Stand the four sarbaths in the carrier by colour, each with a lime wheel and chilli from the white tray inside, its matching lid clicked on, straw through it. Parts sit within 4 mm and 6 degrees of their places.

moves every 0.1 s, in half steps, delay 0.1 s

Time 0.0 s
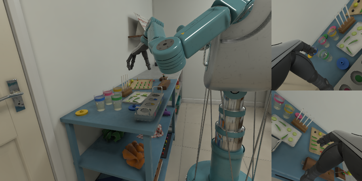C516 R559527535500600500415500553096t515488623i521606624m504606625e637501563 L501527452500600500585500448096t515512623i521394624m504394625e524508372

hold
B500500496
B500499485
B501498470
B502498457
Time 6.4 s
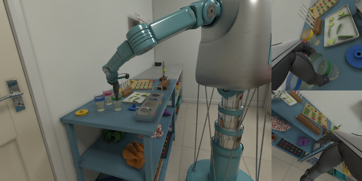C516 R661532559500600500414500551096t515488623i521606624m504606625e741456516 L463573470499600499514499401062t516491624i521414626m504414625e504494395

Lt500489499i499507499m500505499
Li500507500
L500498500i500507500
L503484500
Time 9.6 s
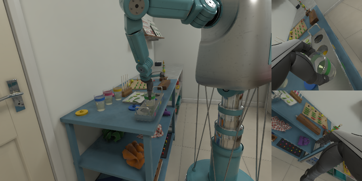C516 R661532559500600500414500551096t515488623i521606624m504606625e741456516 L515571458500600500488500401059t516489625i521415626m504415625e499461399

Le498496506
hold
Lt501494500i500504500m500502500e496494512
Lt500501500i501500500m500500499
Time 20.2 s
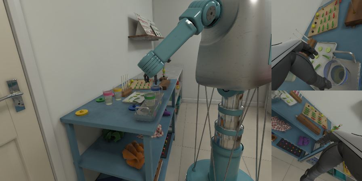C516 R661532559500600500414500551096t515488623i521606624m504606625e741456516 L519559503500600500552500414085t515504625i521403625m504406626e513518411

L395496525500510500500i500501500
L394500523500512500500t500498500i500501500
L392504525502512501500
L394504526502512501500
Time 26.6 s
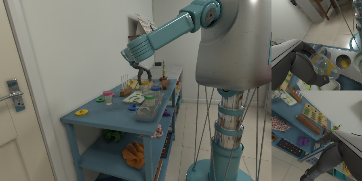C516 R661532559500600500414500551096t515488623i521606624m504606625e741456516 L511556485500600500418500443059t515492624i521417625m504417625e503501406

L554504467498530499500
L540512474498522499500
L523514484500512497500
L510508492501506498500
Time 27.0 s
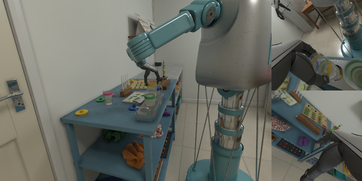C516 R661532559500600500414500551096t515488623i521606624m504606625e741456516 L521557479500600500409500460059t515492624i521417625m504417625e504500403

L503500500
hold
hold
L498520503
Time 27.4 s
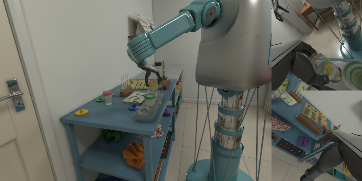C516 R661532559500600500414500551096t515488623i521606624m504606625e741456516 L522558479500600500408500461059t515492624i521417625m504417625e504501403

L497540505
L499550504
L500548500
L500538500
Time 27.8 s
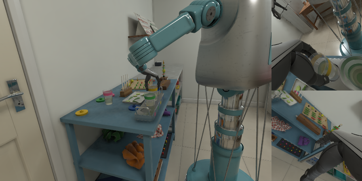C516 R661532559500600500414500551096t515488623i521606624m504606625e741456516 L521566479501600500408500461059t515492624i521417625m504417625e505504404

L500524500
L500512500
hold
hold
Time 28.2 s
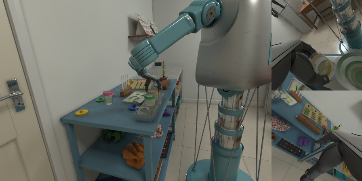C516 R661532559500600500414500551096t515488623i521606624m504606625e741456516 L521571479500600500408500461059t516492624i521417625m504417625e507507405

Lt500495500i500503500m500502500
L500500500t500501500i500501500m500501500
L500498500i500499500m500499500
L500494500t500501500i500498500m500498500
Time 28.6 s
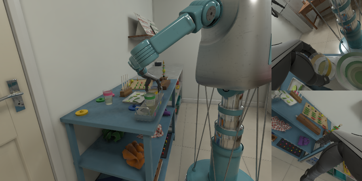C516 R661532559500600500414500551096t515488623i521606624m504606625e741456516 L521571479500600500408500461061t516493624i521417625m504417625e507507405

L499474502t500501500i500497500m500497500
L496452502500496500500t500502500i500497500m500497500
L475444507500484500500t500508500i500491500m500492500
L450450512500472500500t500512500i500487500m500488500
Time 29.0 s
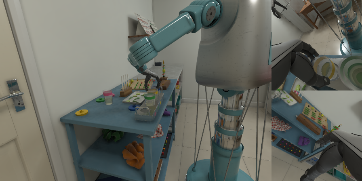C516 R661532559500600500414500551096t515488623i521606624m504606625e741456516 L520564479500600500409500459067t515495624i521413625m504413625e505505404

L434470515500464500500t500508500i500491500m500491500
L428488516500462500500t500502500
L427496517500462500500i500501500
L431498518500462500500
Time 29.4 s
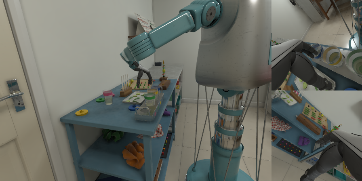C516 R661532559500600500414500551096t515488623i521606624m504606625e741456516 L506558483500600500423500436085t516504624i522403625m504403625e504500402

L434500518500462500500
L436502514499462502500
L436502514499462502500
L438502515502462501500
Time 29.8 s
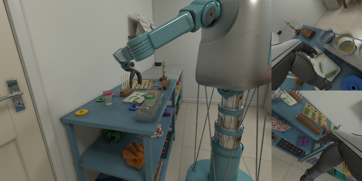C516 R661532559500600500414500551096t515488623i521606624m504606625e741456516 L492558486500600499444500417084t516503624i522404625m504403625e503500404

L438502515502462501500
L439502514499462502500
L439502514499462502500e495498514
L438502515502462501500e494496515
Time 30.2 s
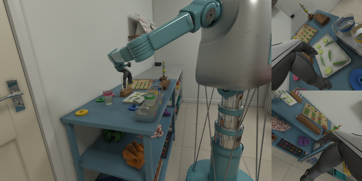C516 R661532559500600500414500551096t515488623i521606624m504606625e741456516 L477559489500600499473499404084t516503624i522404625m504403625e503501407

L435502516502464501500e498502520
L435504516499464502500
L434504515499462502500
L430502517502462501500
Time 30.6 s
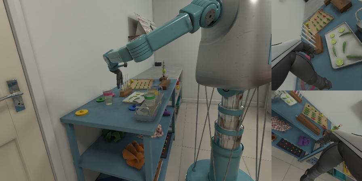C516 R661532559500600500414500551096t515488623i521606624m504606625e741455516 L465559492500600499497499400084t516503624i522404625m504403625e502501411

L427502517502462501500
L424504518499464502500
L433502516499470502500
L448502512500478503500
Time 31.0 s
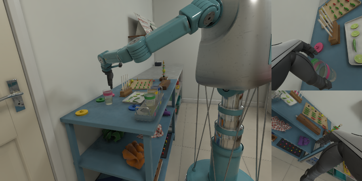C516 R661532559500600500414500551096t515488623i521606624m504606625e741456516 L449560496501600500524499403084t515503624i522404625m504403625e502502420

L471500507500488503500
hold
L499500502
hold
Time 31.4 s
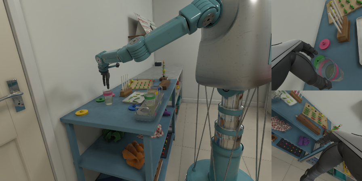C516 R661532559500600500414500551096t515488623i521606624m504606625e741456516 L444560497500600500531500405084t515503624i522404625m504403625e502502427

L500500500500500500500
L500502500500498500500
L502520501500492500500
L503538502500488500500
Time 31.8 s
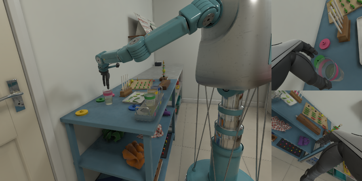C516 R661532559500600500414500551096t515488623i521606624m504606625e741456516 L444561497500600500533500405084t515503624i522404625m504403625e502502427

L500546503501488498500
L500546500501492498500
L500536500500496500500
L500524500
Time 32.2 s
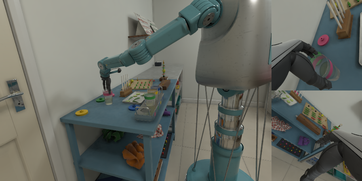C516 R661532559500600500414500551096t515488623i521606624m504606625e741456516 L444571497501600500540500408084t515503624i522404625m504403625e504506430

L500512500
hold
hold
hold
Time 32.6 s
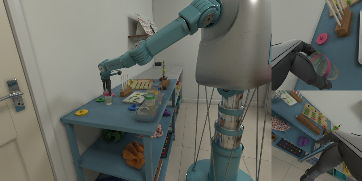C516 R661532559500600500414500551096t515488623i521606624m504606625e741456516 L444573497500600500540500408084t515503624i522404625m504403625e505507430

Lt500495500i500506500m501505500
hold
Lt500495500i500506500m500505500
Lt499495500i500506500m500505500
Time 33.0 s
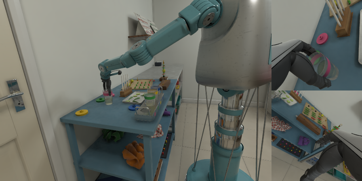C516 R661532559500600500414500551096t515488623i521606624m504606625e741456516 L444573497500600500540500408075t516499624i521409625m504407625e504507430

Lt499495500i500506500m500505500
Lt500495500i500506500m500505500
Lt500495500i500501500m500505500
Lt500496500m500505500
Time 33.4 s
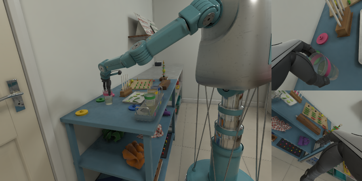C516 R661532559500600500414500551096t515488623i521606624m504606625e741456516 L444573497500600500540500408064t515493624i521415625m504413625e504507430

Lt500495500m500505500
Lt500499500i500502500m500501500
Lt500495500i499505500m500501500
Lt500490500i499508500m500503500
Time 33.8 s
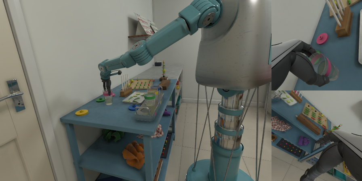C516 R661532559500600500414500551096t515488623i521606624m504606625e741456516 L444573497500600500540500408062t515492624i521415625m504415625e504507430

Lt500489500
Lt500488500i500507500m500504500
L500490500t500489499i500507500m500504499
L500476500
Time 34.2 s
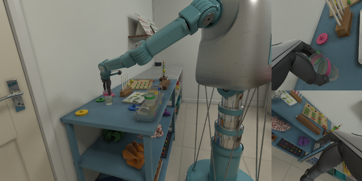C516 R661532559500600500414500551096t515488623i521606624m504606625e741456516 L444572497500600500540500408059t515490625i521416625m504415626e504507430

L508460491m500505499
L523450477
L541452458500502500500
L560460442
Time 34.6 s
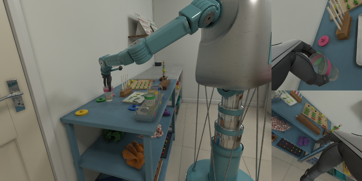C516 R661532559500600500414500551096t515488623i521606624m504606625e741456516 L447564494500600500540500408059t515491624i521417625m504416625e503505422

L572470431501504498500e495436382
L577478427501504498500
L579486426501504498500
L579488428500504500500
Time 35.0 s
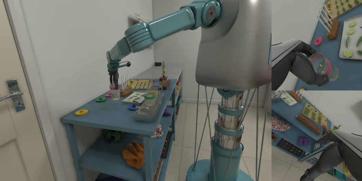C516 R661532559500600500414500551096t515488623i521606624m504606625e741456516 L464558478499600500537501407059t515491624i521417625m504416625e502485394

L579490428498504499500
L579492428500504497500
L577492427
L576492426500502497500
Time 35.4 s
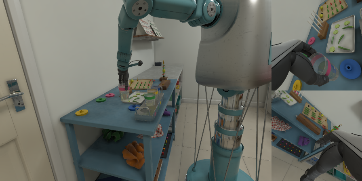C516 R661532559500600500414500551096t515488623i521606624m504606625e741456516 L481556463499600500534501406059t515491624i521417625m504416625e503458389

L577494424500502497500e538466446
L578498423500504497500
L576502426
L568506433498502499500
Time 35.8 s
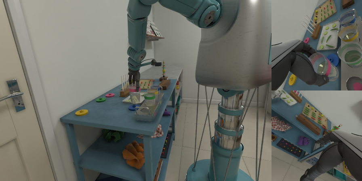C516 R661532559500600500414500551096t515488623i521606624m504606625e741456516 L495555449499600501532501405059t515491624i521417625m504416625e510454380

L558510445
L542518461
L526518477
L511510491500502500500
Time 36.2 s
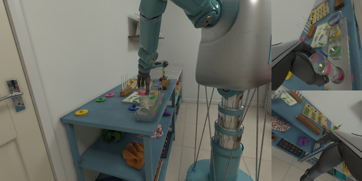C516 R661532559500600500414500551096t515488623i521606624m504606625e741456516 L506557439500600500532500405059t515491624i521417625m504416625e519455369

L502504497
hold
hold
L500498500
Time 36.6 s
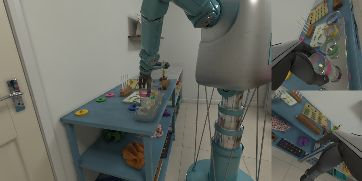C516 R661532559500600500414500551096t515488623i521606624m504606625e741456516 L507558438499600500531500405059t515491624i521417625m504416625e520456367

L500500500
L502514501
L500534503
L500544503
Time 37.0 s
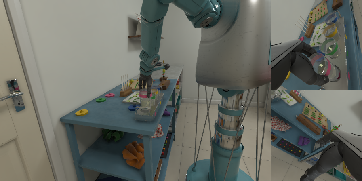C516 R661532559500600500414500551096t515488623i521606624m504606625e741456516 L507560438499600500531500405059t515491624i521417625m504416625e520457368

L502546501
L502538501
L500526500
L500514500
